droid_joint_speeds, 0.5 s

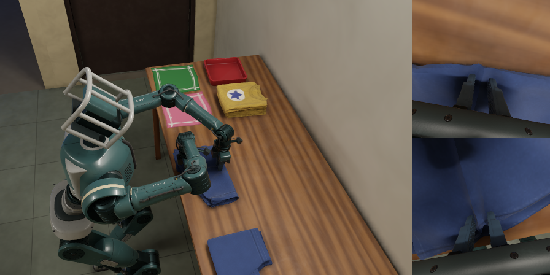R joints 104 5 -109 97 -81 71 90, 394 47 17, 6 -1 -100, -2 -100 1, 22. L joints 96 12 -106 67 -76 81 52, 539 51 17, -5 0 -100, -1 -100 0, 22. Torso joints 254. Base. Camera 113 -1056 1384, 22 67 -71, 97 -26 5

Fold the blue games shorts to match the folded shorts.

[0.00, 0.00, 0.00, 0.01, -0.01, 0.00, 0.01, 0.66, 0.00, 0.01, 0.00, 0.01, -0.01, -0.01, 0.01, 0.65, 0.000, 0.000, 0.000, 0.000]
